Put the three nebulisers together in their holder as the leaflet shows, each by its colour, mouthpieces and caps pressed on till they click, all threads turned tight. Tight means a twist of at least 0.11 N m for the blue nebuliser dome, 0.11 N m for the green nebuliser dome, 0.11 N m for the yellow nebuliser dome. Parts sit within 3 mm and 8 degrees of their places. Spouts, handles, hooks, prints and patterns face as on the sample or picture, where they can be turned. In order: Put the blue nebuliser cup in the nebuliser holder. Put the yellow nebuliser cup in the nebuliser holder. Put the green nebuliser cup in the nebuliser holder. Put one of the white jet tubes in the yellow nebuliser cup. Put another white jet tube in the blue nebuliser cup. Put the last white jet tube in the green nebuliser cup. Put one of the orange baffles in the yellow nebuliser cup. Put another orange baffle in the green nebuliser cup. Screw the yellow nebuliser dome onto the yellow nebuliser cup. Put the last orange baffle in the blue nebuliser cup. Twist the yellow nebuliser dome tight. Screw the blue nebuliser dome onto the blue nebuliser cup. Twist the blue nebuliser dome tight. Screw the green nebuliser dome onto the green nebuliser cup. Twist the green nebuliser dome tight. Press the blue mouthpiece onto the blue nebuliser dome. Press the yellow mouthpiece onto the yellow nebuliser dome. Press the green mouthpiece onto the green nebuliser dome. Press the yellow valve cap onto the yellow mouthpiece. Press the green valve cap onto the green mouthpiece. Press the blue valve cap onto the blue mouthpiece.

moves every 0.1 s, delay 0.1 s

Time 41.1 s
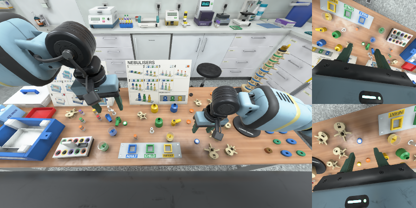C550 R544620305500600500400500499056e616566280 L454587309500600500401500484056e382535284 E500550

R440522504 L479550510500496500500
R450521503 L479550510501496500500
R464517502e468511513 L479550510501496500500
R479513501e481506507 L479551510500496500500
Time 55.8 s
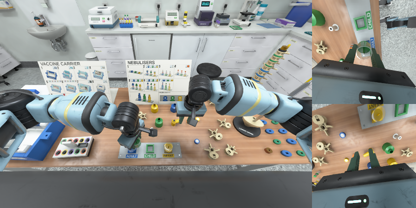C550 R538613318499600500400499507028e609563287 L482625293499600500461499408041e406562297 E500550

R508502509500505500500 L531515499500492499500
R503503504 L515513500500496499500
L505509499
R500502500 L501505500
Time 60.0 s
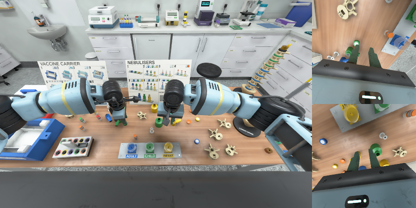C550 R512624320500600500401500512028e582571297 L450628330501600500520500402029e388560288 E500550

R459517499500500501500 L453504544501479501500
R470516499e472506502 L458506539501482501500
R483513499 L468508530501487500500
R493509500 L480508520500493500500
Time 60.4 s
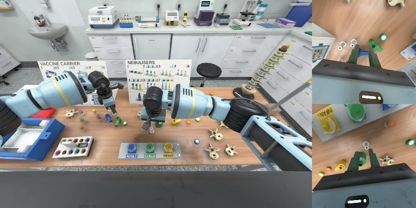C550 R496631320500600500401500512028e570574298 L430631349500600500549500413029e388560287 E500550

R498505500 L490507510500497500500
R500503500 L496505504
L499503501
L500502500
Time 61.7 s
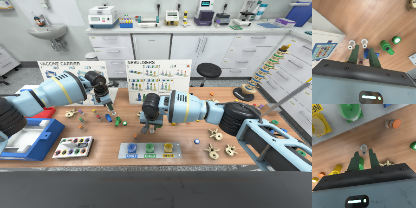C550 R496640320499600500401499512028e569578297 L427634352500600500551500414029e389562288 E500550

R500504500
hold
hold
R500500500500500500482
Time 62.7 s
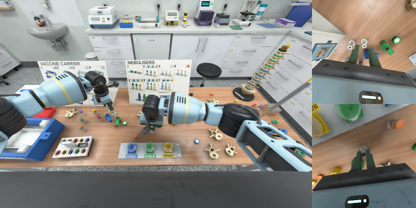C550 R496641320500600500401500512013e569578296 L427634352500600500551500414029e389562288 E500550

R500500500
hold
L500501500
L500507499
L500514498
L499516498
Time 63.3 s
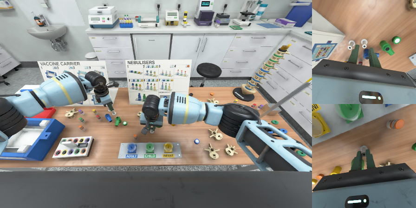C550 R496641320500600500401500512013e569578296 L427637351500600500551500414029e389563288 E500550

L499513499
L500510500
L500507500
hold
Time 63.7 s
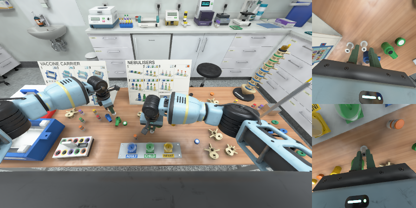C550 R496641320500600500401500512013e569578296 L427641351500600500551500414029e390565288 E500550

L500501500
L500500500500500500481
hold
hold
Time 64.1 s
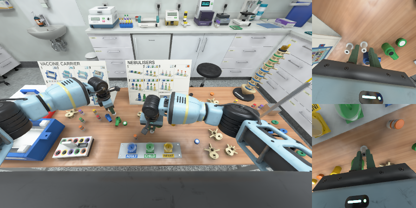C550 R496641320500600500401500512013e569578296 L427642351500600500551500414019e390565288 E500550

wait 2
L500500500500500500497
L500500500500500500497
L500500500500500500497
L500500500500500500497
R500499500 L500499500500500500497
R500492500 L500491500500500500497
R501482500 L501481499500500500497
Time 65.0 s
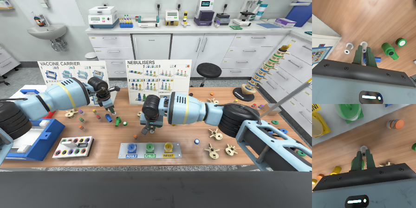C550 R496641320500600500401500512013e569578297 L427641351500600500551500414013e389565288 E500550

R505469497 L504464495500500500497
R510460493e514480506 L508454488500500500497e487476496
R522461486 L519460472500500500497
R532469478 L531477455500500500497
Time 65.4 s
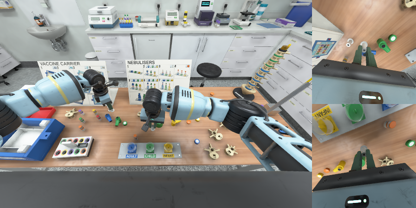C550 R501625317499600501401499512013e576571298 L431624345500600500551500414013e384557286 E500550

R538477474 L536490447499500501497
R540481473 L537496446499500501497
R542484472 L538500445499500500497
R542487472e541491485 L538500445499500500497
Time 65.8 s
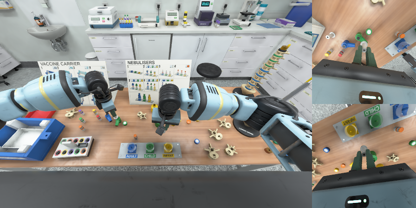C550 R518616305499600501401499512013e594568294 L447621322500600501551501414013e382557284 E500550

R538490473 L538500444499500500497
R533494477 L537501446499500500497e514505511
R522499484 L531504454499500500497
R512502492 L524506466500500500497
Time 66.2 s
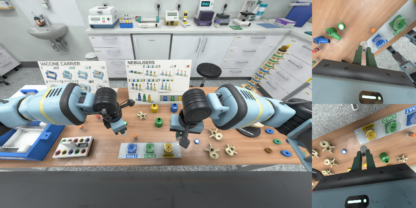C550 R531612295499600500401499512013e607566287 L462621299499600500551501414013e387560288 E500550

R505503497 L515507478500500499497
R502503499 L508506489499500499497
L503505496499500500497
R500501500 L501503499500500500497
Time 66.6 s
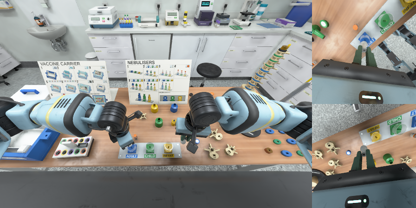C550 R533613294499600500401499512013e609566286 L467623293500600500551500414013e391563289 E500550

L500502500500500500497
L500501500500500500497
L500500500500500500497
L500500500500500500497
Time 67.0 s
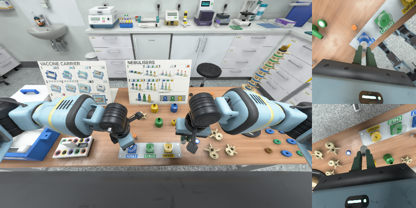C550 R533614294499600500401499512013e609566286 L467624293500600500551500414013e391563289 E500550

L500500500500500500497
L500500500500500500497
L500501500500500500497
L500507500500500500497
L500513500500500500497
L500516500500500500497
L500515500500500500497
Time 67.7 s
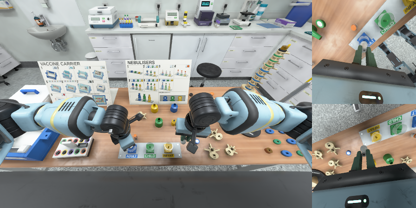C550 R533614294499600500401499512013e609566286 L467628293500600500551500414013e391566289 E500550

L500513500500500500497
L500510500
L500508501
L500506500
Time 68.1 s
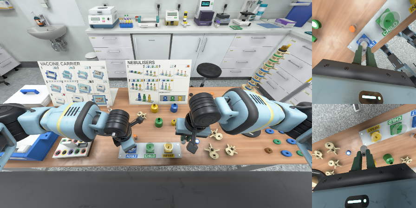C550 R533614294499600500401499512013e609566286 L467633293500600500551500414013e391568288 E500550

L500505500
L500504500
L500502500500500500497
hold
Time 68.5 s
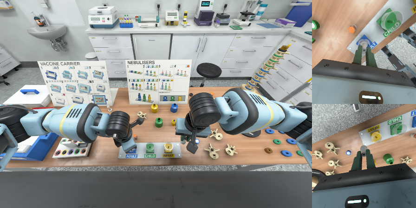C550 R533614294499600500401499512013e609566286 L467635293500600500551500414013e392569288 E500550

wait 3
R492504500 L500501500500500500511
R483508499 L500499500
R472513499 L499492501
R467516499 L495483506500501500500
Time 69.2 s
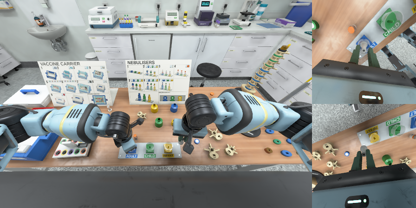C550 R526617294500600500401500512013e602569289 L467634293500600500551500414024e391568288 E500550

R473516499 L484478521500502500500
R484513499 L473479537500503500505
R493508500 L465488547500504500500e479480489
R497505500 L461497552500505500500e483485490
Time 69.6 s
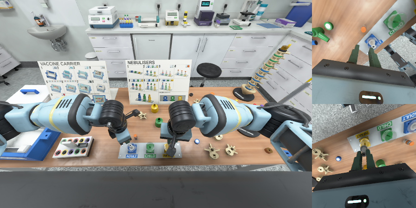C550 R518623294500600500401500512013e594574292 L456626307500600500547500412029e384561285 E500550

L460503553500506500500e488491492
R500501500 L460505554500507500500
L460504554501507499500
L460504553501507500500
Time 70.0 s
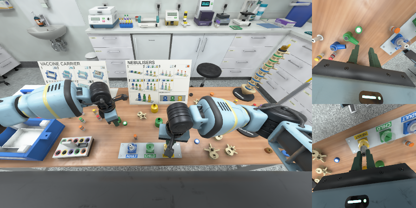C550 R518623294500600500401500512013e594574292 L441627327500600499540500408029e381558283 E500550

L460505554501508500500
L462506553501508500500
L467508545501506500500
L474509536501504501500
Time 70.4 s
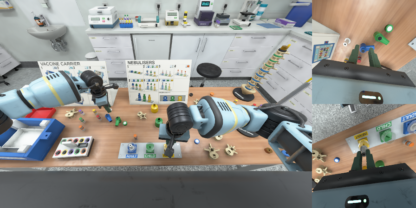C550 R518623294500600500401500512013e594574292 L423630350500600500530500405029e386559287 E500550

L484509522
L493508511500501500500
L498506504500501500500
L500503502
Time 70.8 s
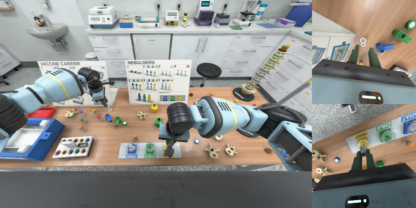C550 R518623294500600500401500512013e594574292 L417634359500600500527499404029e391561290 E500550

hold
L500501500
hold
hold
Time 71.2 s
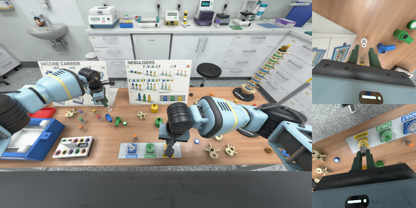C550 R518623294500600500401500512013e594574292 L417634359500600500527500404029e391561290 E500550

hold
R500508500
R500515501
R501517501
R500516500
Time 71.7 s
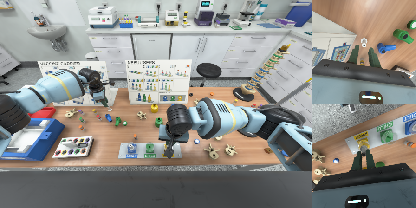C550 R518628294500600500401500512013e594576291 L417634359500600500527500404029e391561290 E500550

R500514499
R500511500e500502499
R500508501
R500506500
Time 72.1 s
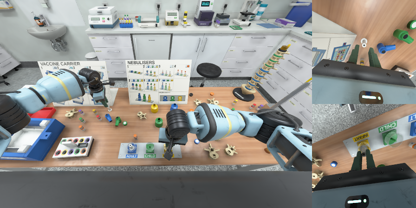C550 R518633294500600500401500512013e594578290 L417634359500600500527500404029e391561290 E500550

R500505500
R499504500
hold
hold
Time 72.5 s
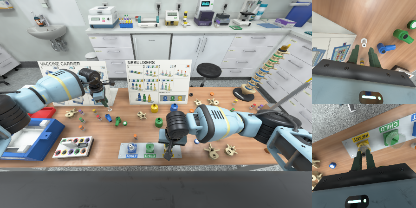C550 R518635294500600500401500512013e594579289 L417634359500600500527500404029e391561290 E500550

hold
R500500500500500500510 L501508499
L501515499
L501517500
R500500500 L500513501
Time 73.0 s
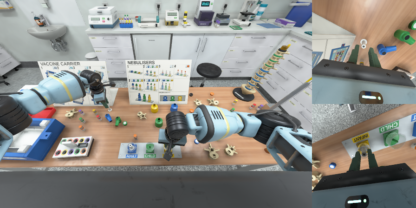C550 R518635294500600500401500512023e594579289 L417639359500600500527500404029e392563290 E500550

L500510500
L500507500
L500504500
L500501500
